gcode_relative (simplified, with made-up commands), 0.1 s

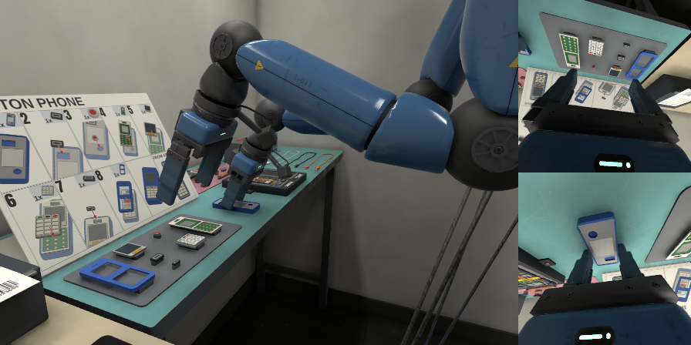R 554 19 21, 41 8 -91, -17 98 1, 47. L 472 249 128, 41 7 -91, -17 99 0, 94. Base. Camera 97 620 284, 52 -82 -25, -84 -54 1

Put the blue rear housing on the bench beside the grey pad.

T1 G91 G1 X0.0 Y0.0 Z0.0 A0.0 B0.0 C0.0 S57.6
